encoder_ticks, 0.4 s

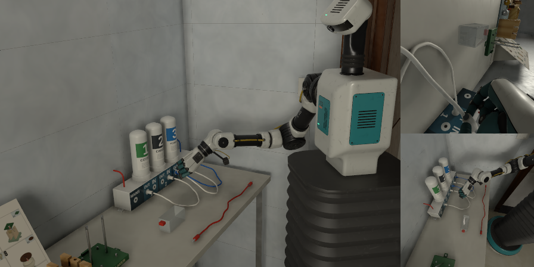R joints -2 41 100 50 -40 -85, 510 -432 927, 69 -43 -59, 42 89 -16, 2, tips 18 35 106, 18 58 108, 7 45 62, -10 43 56, -22 42 51. Torso joints 435. Base. Camera 561 1136 1646, -9 -94 -33, -99 11 -4
2022,2511,3189,2615,1587,1082,2,18,35,106,18,58,108,7,45,62,-10,43,56,-22,42,51,435,0,0,2048

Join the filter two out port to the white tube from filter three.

2152,2434,3009,2508,1545,1128,0,19,50,98,22,42,98,7,45,63,-11,43,55,-21,41,51,435,0,0,2048
